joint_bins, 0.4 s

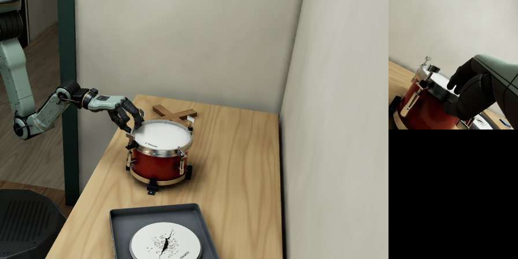R joints 41 10 131 17 -63 -8, 578 -314 963, 62 -26 -74, 65 -36 67, 28, tips 19 33 149, 30 79 150, 8 80 150, -14 49 79. Torso joints 489. Base. Camera 579 -1891 1848, 12 86 -49, 99 -9 9

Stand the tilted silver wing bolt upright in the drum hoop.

147 147 145 138 66 131 89 128 125 128 128 132 128 128 131 128 128 128 128 128 128 128 128
